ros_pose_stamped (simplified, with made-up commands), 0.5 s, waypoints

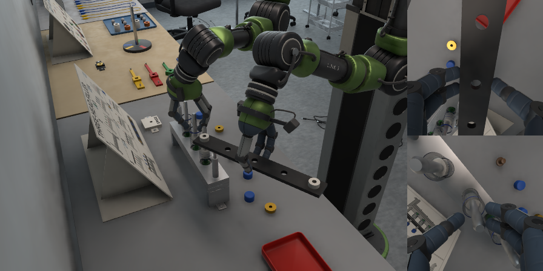R 528 10 971, -13 5 -99, -80 58 13, 26, tips 0 -22 146, 12 21 147, -12 20 146. L 485 267 1022, 0 0 -100, 88 48 0, 35, tips 0 27 145, 12 -25 146, -12 -25 146. Base. Camera 812 802 1549, -30 -75 -59, -92 40 -5
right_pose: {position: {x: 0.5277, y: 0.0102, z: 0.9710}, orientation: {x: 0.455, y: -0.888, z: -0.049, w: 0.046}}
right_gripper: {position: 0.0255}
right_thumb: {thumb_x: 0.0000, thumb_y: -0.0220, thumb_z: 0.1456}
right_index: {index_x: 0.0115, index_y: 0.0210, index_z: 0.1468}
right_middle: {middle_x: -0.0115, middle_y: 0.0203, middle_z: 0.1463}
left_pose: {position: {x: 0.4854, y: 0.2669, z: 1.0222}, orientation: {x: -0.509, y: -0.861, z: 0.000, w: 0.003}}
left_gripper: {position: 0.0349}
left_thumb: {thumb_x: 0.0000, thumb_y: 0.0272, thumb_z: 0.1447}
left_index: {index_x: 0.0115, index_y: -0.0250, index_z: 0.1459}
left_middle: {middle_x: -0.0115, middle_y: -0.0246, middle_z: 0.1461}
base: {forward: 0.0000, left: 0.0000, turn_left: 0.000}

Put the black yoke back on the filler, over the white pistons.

right_pose: {position: {x: 0.5193, y: -0.0065, z: 1.0383}, orientation: {x: 0.455, y: -0.888, z: -0.046, w: 0.042}}
right_gripper: {position: 0.0258}
right_thumb: {thumb_x: 0.0000, thumb_y: -0.0221, thumb_z: 0.1456}
right_index: {index_x: 0.0115, index_y: 0.0212, index_z: 0.1467}
right_middle: {middle_x: -0.0115, middle_y: 0.0207, middle_z: 0.1463}
left_pose: {position: {x: 0.4923, y: 0.2189, z: 1.0230}, orientation: {x: -0.548, y: -0.837, z: 0.001, w: 0.003}}
left_gripper: {position: 0.0201}
left_thumb: {thumb_x: 0.0000, thumb_y: 0.0152, thumb_z: 0.1412}
left_index: {index_x: 0.0115, index_y: -0.0158, index_z: 0.1436}
left_middle: {middle_x: -0.0115, middle_y: -0.0129, middle_z: 0.1424}
base: {forward: 0.0002, left: 0.0000, turn_left: 0.001}
